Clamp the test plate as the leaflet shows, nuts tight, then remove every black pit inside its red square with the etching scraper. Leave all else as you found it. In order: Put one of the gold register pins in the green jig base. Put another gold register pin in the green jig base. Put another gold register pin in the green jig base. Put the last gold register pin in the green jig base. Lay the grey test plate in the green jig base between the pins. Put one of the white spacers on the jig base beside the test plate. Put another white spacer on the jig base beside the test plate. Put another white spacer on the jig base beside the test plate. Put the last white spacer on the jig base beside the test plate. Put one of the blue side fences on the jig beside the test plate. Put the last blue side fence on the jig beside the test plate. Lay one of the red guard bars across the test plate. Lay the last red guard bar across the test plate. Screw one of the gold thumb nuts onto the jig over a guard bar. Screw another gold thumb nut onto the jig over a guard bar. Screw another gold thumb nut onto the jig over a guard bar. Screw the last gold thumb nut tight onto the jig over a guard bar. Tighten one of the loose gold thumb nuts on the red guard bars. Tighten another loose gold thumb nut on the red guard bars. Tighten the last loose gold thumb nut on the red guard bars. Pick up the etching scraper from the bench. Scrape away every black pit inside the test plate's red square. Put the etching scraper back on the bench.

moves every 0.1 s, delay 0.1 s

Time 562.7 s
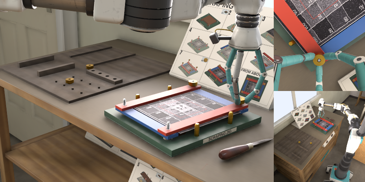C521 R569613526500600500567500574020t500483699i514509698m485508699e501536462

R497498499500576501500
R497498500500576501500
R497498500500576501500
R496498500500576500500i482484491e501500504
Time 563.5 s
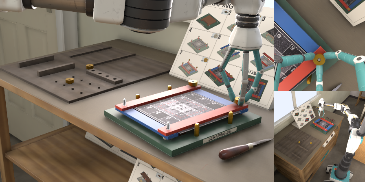C521 R569613525500600500566500425020t500482699i515508699m487508699e501536462

R497497501500576500500
R498497501500572500500e500501505
R498497501500553500500
R498497501500530500500i480486491m519482491
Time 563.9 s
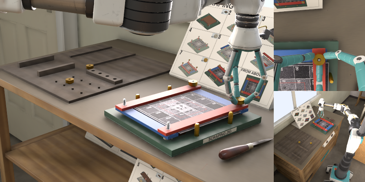C521 R569613526499600500493500400021t500482699i515508699m486508699e501537462

hold
hold
hold
hold
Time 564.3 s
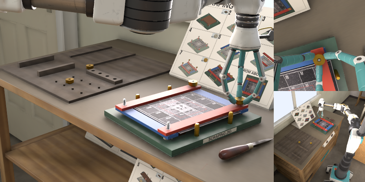C521 R569613526499600500482500402021t500482699i515508699m486508700e501536462

Rt500509497i490493496m510491496
R498497500500496500500t500501500i500500501m500500501
R499498501500476500500t500499500i501500500m499500500
R499498501501453500500t500498500i501500500m499500500
R499499500501434499500t500498500i502500499m499500499
R498498500501426499500t500497500i502500499m499501499
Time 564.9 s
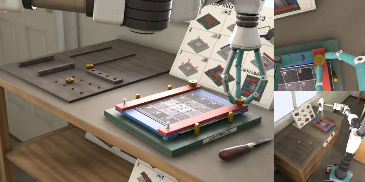C521 R569613526499600500512500401026t500481699i517510699m483509700e501537462

R498498499500424499500m498502499e501498504
R499498500500423500500
R499498500500423500500
R499499500500423500500t500499500m498501500
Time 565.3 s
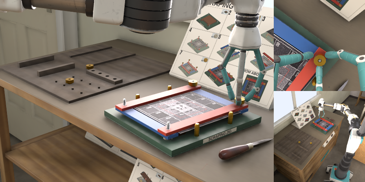C521 R569613526500600500582500443030t500478699i519511699m481511699e501536463

R498498500501423499500i501501501
R498498500501423499500
R498498500500423500500e500498505
R498498499500422500500
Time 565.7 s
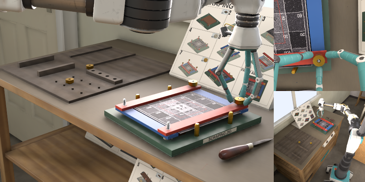C521 R569612526500600501597500524033t500477699i520512699m480511699e501536462

R499498500500422500500
R498498500500423500500
R498499499500423499500
R498499499500423499500
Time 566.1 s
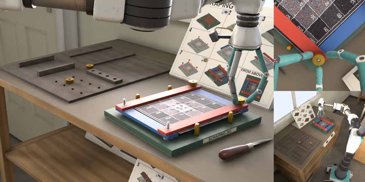C521 R569612526499600500545500589033t500477699i520512699m480511699e501536463

R498498499501423499500e501498502
R498498500500423500500
R498498500500423500500
R498498500500423500500
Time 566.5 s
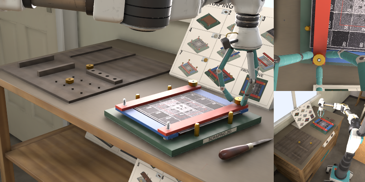C521 R569613526500600500462499592033t500477699i520512699m480511699e501535462

R498498500500423500500
R498498499501423499500
R498498500501422499500e500499502
R499498499501422499500
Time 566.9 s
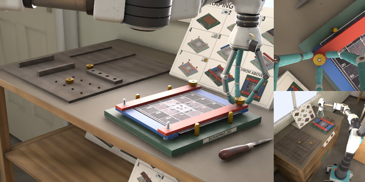C521 R569613526499600500405499531033t500477699i520512699m480511699e501535462

R498498500500422499500
R498498499500427499500
R498499500500447500500
R498498499500470500500
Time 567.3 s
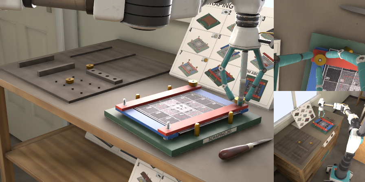C521 R569613526500600500413500450033t500477699i520512699m480511699e501535462

hold
hold
hold
hold
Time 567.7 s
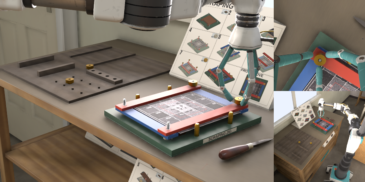C521 R569612526500600500423500436033t500477699i520512699m480511699e501535462

Rt500504500i496498500m504498500
hold
Rt500504500i496497500m504498500
R498498500500504500500t500504500i500499500m504498500
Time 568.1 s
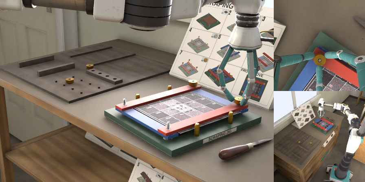C521 R569613526500600500423500436026t500481699i517510700m483510699e501535462

R498499500500524500500t500504500m504498500
R498499500500547500500t500501500i498499499m501499499e501499505
R499499500500566500500t500504498i490495497m507495497
R499498499500574500500t500509497i484492495m512492495
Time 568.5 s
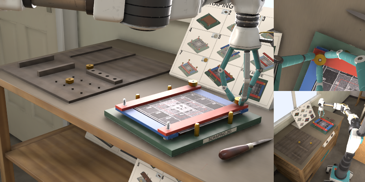C521 R569613526500600500404500471023t500483699i517509699m485509699e501535462

R498498499500576500500t500511497i484492495m512493496
R498498499500577500500t500511496i483492494m513493495
R498498500500577500500t500511496i483491494m514493495e501501505
R497498500500578501500t500513495i481491493m515492494
